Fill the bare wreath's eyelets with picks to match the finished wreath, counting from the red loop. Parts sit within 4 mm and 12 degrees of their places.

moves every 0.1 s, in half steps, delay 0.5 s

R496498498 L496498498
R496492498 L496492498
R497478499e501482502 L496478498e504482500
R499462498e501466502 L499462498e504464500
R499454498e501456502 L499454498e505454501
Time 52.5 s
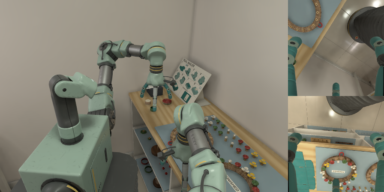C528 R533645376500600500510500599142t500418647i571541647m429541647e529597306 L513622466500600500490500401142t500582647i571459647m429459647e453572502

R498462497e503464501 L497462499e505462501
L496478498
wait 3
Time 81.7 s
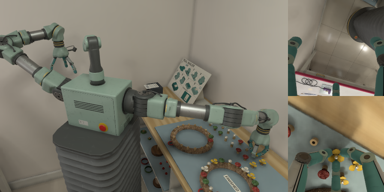C528 R648699454500600500531500405019t500483646i515509646m485509646e588619424 L373615550500600500594500466142t500582647i571459647m429459647e323565501

R446464542
R429476557
R413488569
R406494576
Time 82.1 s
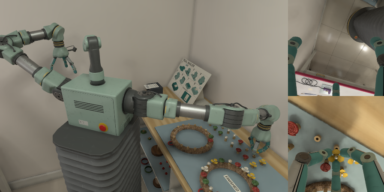C528 R648693454500600500531500405019t500483646i516509646m485509646e587618422 L373615550500600500594500466142t500582647i571459647m429459647e323565501

R402496578
R402496578
R402496578
R402498578
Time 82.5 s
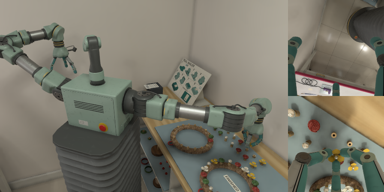C528 R639688462500600500531500405019t500483646i516509646m485509646e586617417 L373615550500600500594500466142t500582647i571459647m429459647e323565501

R406498573
R414498566
R426496556m505496497
R441496545
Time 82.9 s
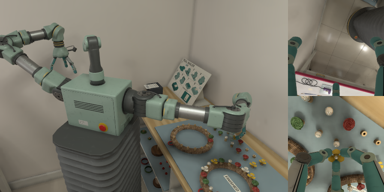C528 R620687477501600500531499405019t500483646i516509646m485509646e586617417 L373615550500600500594500466142t500582647i571459647m429459647e323565501

R457496533
R470498523
R482498513501500502500e504492514 Le501498502
R490498506
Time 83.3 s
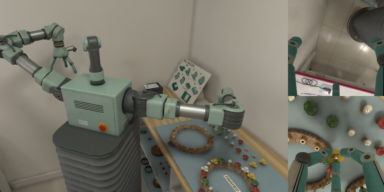C528 R606688488500600499531499405019t500483646i516509646m485509646e587617421 L373615550500600500594500466142t500582647i571459647m429459647e323565501

hold
hold
hold
hold
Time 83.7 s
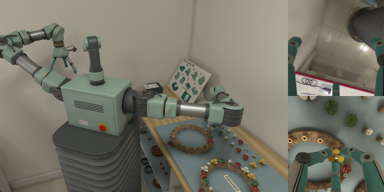C528 R599688494500600499531499405019t500483646i516509646m485509646e588617426 L373615550500600500594500466142t500582647i571459647m429459647e323565501

R499506498
R499516498
R499520498
R499518498
R499512498
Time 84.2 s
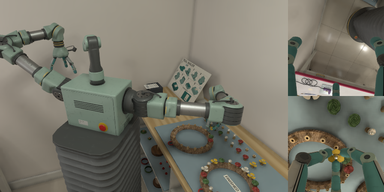C528 R598687495500600500531500405019t500483646i516509646m485509646e588616426 L373615550500600500594500466142t500582647i571459647m429459647e323565501

R499510498
hold
hold
hold
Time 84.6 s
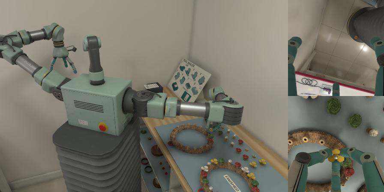C528 R598690495500600500531500405019t500483646i516509646m485509646e588616427 L373615550500600500594500466142t500582647i571459647m429459647e323565501

hold
R497504499
R497510499
R499512498
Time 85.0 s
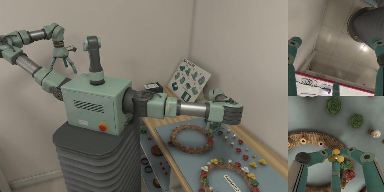C528 R598692495500600500531500405019t500483646i516509646m485509646e588617427 L373615550500600500594500466142t500582647i571459647m429459647e323565501

R499508498t500504498i496497498m503497498
Rt500501500i499499500m501499500
R499500498t500499500i501500500m499500500
Rt500498500i502501500m498501500
Rt500497500i503502500m498502500
Rm498501500
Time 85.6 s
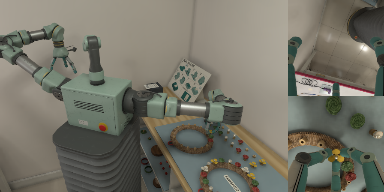C528 R598694495500600500531500405019t500483646i516509646m485509646e589617428 L373615550500600500594500466142t500582647i571459647m429459647e323565501

Rt500498500i501501500
Rt500498500m499501500
R497496499i501500500m499501500
R497486499
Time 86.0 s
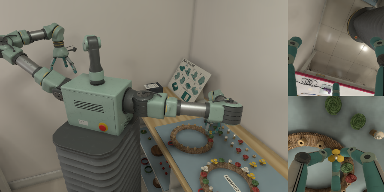C528 R598695495500600500531500405022t500481646i517510646m483509646e589617428 L373615550500600500594500466142t500582647i571459647m429459647e323565501

R499474498
R507464489
R518460480
R538470458
R557480440
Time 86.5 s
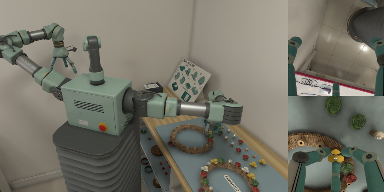C528 R598695495500600500531500405027t500478647i519511646m482511646e589617428 L373615550500600500594500466142t500582647i571459647m429459647e323565501

R571492424
R577496418
R579498417
R580496419
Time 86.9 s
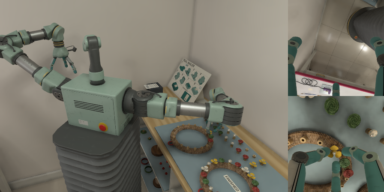C528 R600689493500600500531500405028t500478647i519511646m481511646e588616424 L373615550500600500594500466142t500582647i571459647m429459647e323565501

R580496419
R579498417
R579498417
R579498417e496504493
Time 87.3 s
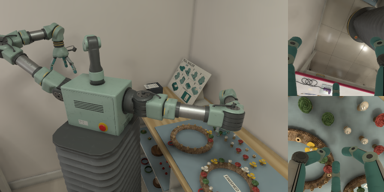C528 R611688482499600500531500405028t500478647i519511646m481511646e586617417 L373615550500600500594500466142t500582647i571459647m429459647e323565501

R579496417e498504501
R577496418e502504511
R576500421
R571506424
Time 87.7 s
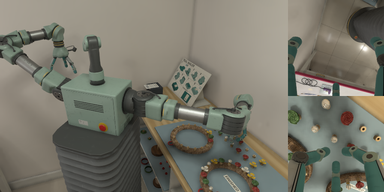C528 R627688467499600500531500405029t500478647i519511646m481511646e584617412 L373615550500600500594500466142t500582647i571459647m429459647e323565501

R559516439
R544524453
R526526470
R515522482
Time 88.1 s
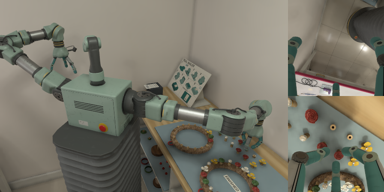C528 R641688452499600500531501405029t500478647i519511646m481511646e584618413 L373615550500600500594500466142t500582647i571459647m429459647e323565501

R505514492
R501508497
hold
hold
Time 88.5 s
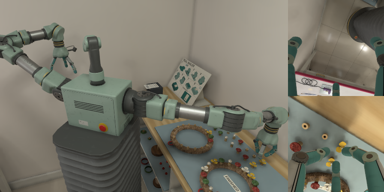C528 R650691443499600500531501405029t500478647i519511646m481511646e586618418 L373615550500600500594500466142t500582647i571459647m429459647e323565501

hold
R497510499
R497524499
R496528498
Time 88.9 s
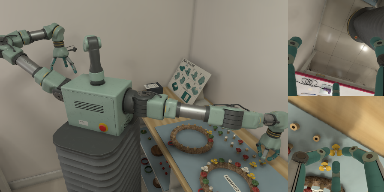C528 R653694440499600500531500405029t500478647i519511646m481511646e587619421 L373615550500600500594500466142t500582647i571459647m429459647e323565501

R496520498
hold
R497500499
hold
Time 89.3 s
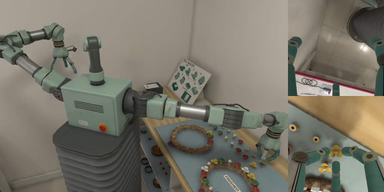C528 R653696441500600500531500405029t500478647i519511646m481511646e587619422 L373615550500600500594500466142t500582647i571459647m429459647e323565501

Rt500504500i497499500m503498500
Rt500505500i496498500m504498500
Rt500505500
Rt500501500i499499500m501499500
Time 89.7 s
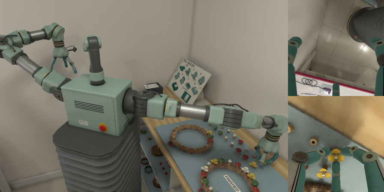C528 R652700441500600500531500405029t500478647i519511646m481511646e588620423 L373615550500600500594500466142t500582647i571459647m429459647e323565501

Rt500504498i495497498m505497498
Rt500505498i494496497m507496497
R497494499t500506498i493496497
R497482499
R497470499
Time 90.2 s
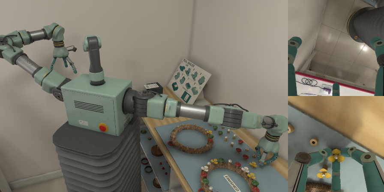C528 R652700441500600500531500405022t500482647i517510646m484510647e588620424 L373615550500600500594500466142t500582647i571459647m429459647e323565501

R497458499m506496497
R496452500
R485450509
R470448523
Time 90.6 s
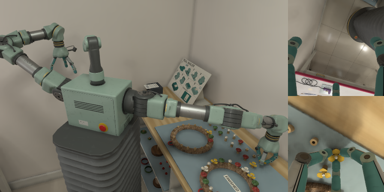C528 R652699441500600500531500405019t500483646i516509646m485509646e588620424 L373615550500600500594500466142t500582647i571459647m429459647e323565501

R449458540
R431468556
R415484568e483508457 Le499500503
R406492576
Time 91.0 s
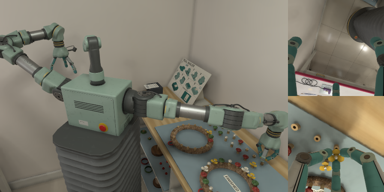C528 R652692441500600500531500405019t500483647i515509646m485509646e587618420 L373615550500600500594500466142t500582647i571459647m429459647e323565501

R403496580
R402496581
R402496581
R402496581
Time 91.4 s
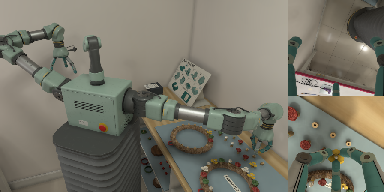C528 R644687448500600500531500405019t500483647i515509646m485509646e584617413 L373615550500600500594500466142t500582647i571459647m429459647e323565501

R402498581
R403498580
R403498580
R403496580
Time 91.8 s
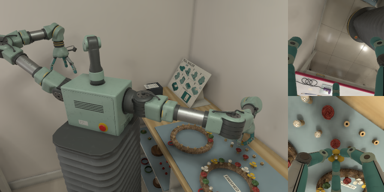C528 R627686462500600500531500405019t500483647i515509646m485509646e583618409 L373615550500600500594500466142t500582647i571459647m429459647e323565501

R402496581
R403496580
R403498580
R403498580e518488580 Le501498502
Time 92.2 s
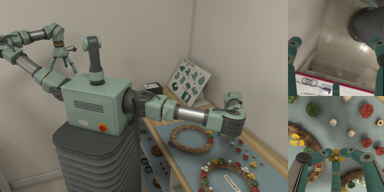C528 R610686477500600500531500405019t500483647i515509646m485509646e584618411 L373615550500600500594500466142t500582647i571459647m429459647e323565501

R403498580e516486588
R405496579e514486597
R409496574e508488598
R415498568
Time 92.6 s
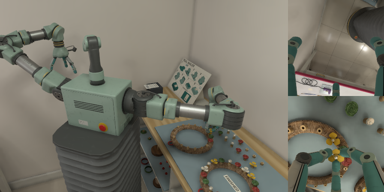C528 R591686493500600500531500405019t500483647i515509646m485509646e588616423 L373615550500600500594500466142t500582647i571459647m429459647e323565501

R427498558
R442500547
R459502532
R473504521
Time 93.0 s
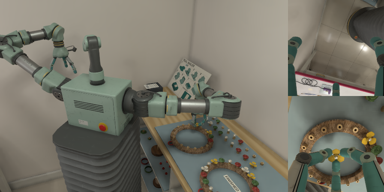C528 R577686505500600500531500405019t500483647i515509646m485509646e590615435 L373615550500600500594500466142t500582647i571459647m429459647e323565501

R486502511
R491502505
hold
hold
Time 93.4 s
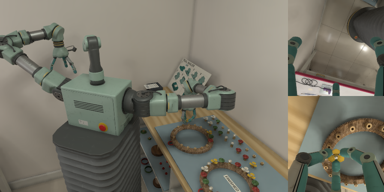C528 R564687516500600500531500405019t500483647i515509646m485509646e590613452 L373615550500600500594500466142t500582647i571459647m429459647e323565501

hold
hold
hold
R501498497
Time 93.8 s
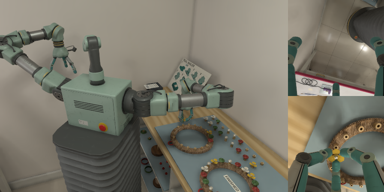C528 R562687518500600500531500405019t500483647i515509646m485509646e590614455 L373615550500600500594500466142t500582647i571459647m429459647e323565501

R502498496
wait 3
R499506498
R497514499
R497520499
R500518500
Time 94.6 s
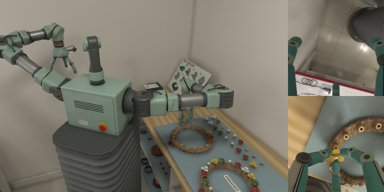C528 R562688518500600500531500405019t500483647i515509646m485509646e590614454 L373615550500600500594500466142t500582647i571459647m429459647e323565501

R500514500
R499510498
R499506498t500505497i495497498m505495497
hold
hold
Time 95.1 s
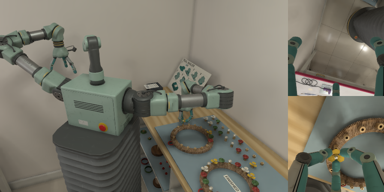C528 R562690518500600500531500405019t500483647i515509646m485509646e590615455 L373615550500600500594500466142t500582647i571459647m429459647e323565501

hold
R501504497
R501510497
R501512497
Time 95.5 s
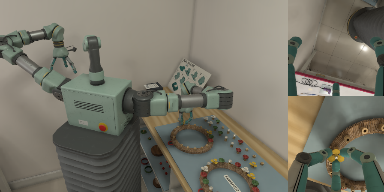C528 R562692518500600500531500405019t500483646i515509646m485509646e590616455 L373615550500600500594500466142t500582647i571459647m429459647e323565501

R499508498t500504498i496498498m504497498
Rt500501500i499499500m501499500
Rt500499500i501500500m499500500
R499498498t500498500i502501500m498501500
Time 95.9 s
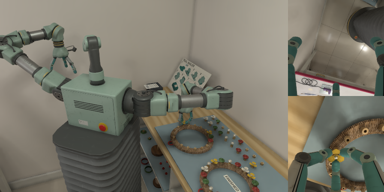C528 R562693518500600500531500405019t500483646i515509646m485508646e590616455 L373615550500600500594500466142t500582647i571459647m429459647e323565501

Rt500497500i503501500m498501500
Ri502501500
Rm498501500
Rt500499500i501501500
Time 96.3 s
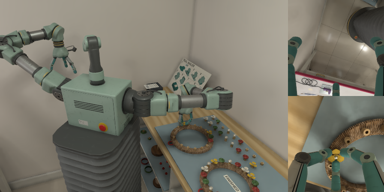C528 R562695518500600500531500405020t500482646i516509646m484509646e590617456 L373615550500600500594500466142t500582647i571459647m429459647e323565501

R499496498t500499500m499501500
R499486498m499501500
R502476499t500495500i504502500m496503500
R512466500502498499500i504502500
R527462502500494500500
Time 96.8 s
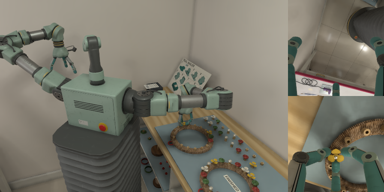C528 R562695518500600500531500405026t500479646i518510646m482510646e590617456 L373615550500600500594500466142t500582647i571459647m429459647e323565501

R555468509500492500500
R582480516500488500500i501501500
R608492521500486500500
R622496524500486500500
R629498525499486498500
